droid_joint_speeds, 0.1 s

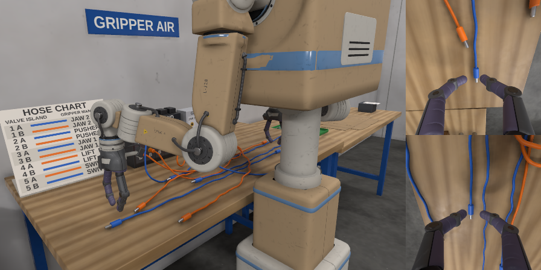R joints -3 -6 19 113 -24 -107 4, 286 -334 61, 1 -5 -100, 100 -2 1, 24, tips 0 -21 146, 0 20 147. L joints -3 5 19 108 8 -106 -26, 284 414 61, 0 5 -100, -100 0 0, 24, tips 0 21 146, 0 -20 146. Torso joints 671. Base. Camera -352 692 416, 70 -66 -27, -69 -73 -3

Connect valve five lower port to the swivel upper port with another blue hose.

[-0.05, -0.01, 0.04, 0.02, 0.01, 0.03, -0.05, 0.81, 0.000, 0.000, 0.000, 0.000, 0.000, 0.000, -0.02, -0.02, 0.04, -0.03, 0.00, 0.06, -0.05, 0.81, 0.000, 0.000, 0.000, 0.000, 0.000, 0.000, 0.000, 0.000, 0.000, 0.00]
